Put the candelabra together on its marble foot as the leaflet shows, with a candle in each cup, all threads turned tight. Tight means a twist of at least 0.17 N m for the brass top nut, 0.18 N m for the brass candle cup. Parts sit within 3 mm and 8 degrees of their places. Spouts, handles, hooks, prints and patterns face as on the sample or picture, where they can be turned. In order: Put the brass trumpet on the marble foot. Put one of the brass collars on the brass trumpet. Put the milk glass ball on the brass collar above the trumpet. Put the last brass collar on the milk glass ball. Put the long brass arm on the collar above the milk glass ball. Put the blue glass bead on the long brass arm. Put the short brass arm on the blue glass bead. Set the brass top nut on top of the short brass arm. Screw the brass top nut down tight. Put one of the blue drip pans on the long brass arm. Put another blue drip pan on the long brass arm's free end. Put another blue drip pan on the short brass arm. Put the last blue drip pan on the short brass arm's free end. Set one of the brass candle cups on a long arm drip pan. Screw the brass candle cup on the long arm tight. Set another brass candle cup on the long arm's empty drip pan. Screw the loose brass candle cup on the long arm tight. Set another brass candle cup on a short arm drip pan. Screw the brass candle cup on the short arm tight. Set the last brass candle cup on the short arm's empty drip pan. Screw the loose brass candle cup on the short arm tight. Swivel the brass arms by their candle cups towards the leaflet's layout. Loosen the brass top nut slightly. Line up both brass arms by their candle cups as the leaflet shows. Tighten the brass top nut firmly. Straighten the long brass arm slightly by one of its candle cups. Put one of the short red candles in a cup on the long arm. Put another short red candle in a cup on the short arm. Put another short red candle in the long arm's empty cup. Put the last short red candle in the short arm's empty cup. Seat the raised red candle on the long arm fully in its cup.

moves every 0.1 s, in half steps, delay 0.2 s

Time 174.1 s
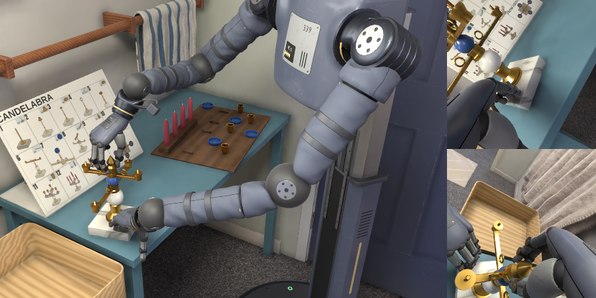C529 R431667523500600499424500435018t515529624i524563625m506562625r490543556l478542551e487629610 L448709498482598509552517416096t515512623i521394624m504393625r487393622l472396602e540639462

R500498498500502500500 Lm501502501
hold
Rt502517495i499492497m500494497
Rt501506499i500497499m500498499
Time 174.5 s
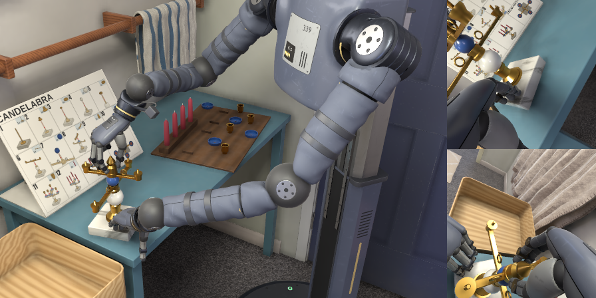C529 R431667523500600500419500442018t515529624i524563625m506561625r490543556l478542551e489632608 L448709498482598509552517416096t515512623i521394624m504394625r487393622l472396602e540639462

R500500498500498500500t500499500i500501500m500501500 Lm501501501
R500500498500496500500t500498500i500502500m500502500
R500500498500492498500t500497500i500504500m500503500
R498500500500476500500t501497500i500504500m500504500
R498500500500454500500t501495500i500506500m500508500r500498504l500498503
R500502502502432500500i500504500l501497505
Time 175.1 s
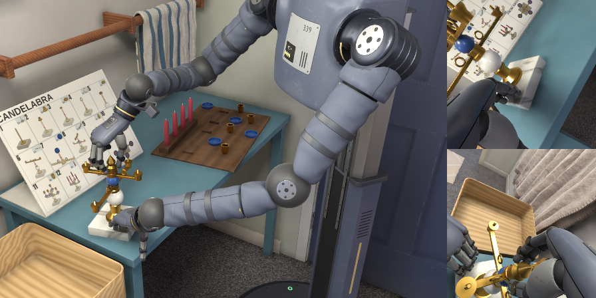C529 R431667523500600500421500439024t515526625i524566625m506564625r490543556l478542551e488631608 L448709498482598509552517416096t515512623i521394624m504394625r487393622l472396602e540639462

R500502502500418500500t500499500m500504500r500498507l500499503
R498500502500414498500r500500504l501499505e464468497
R498500500500412500500r500500502
R500500500498410500500r500500502l501499504 Lm500502500
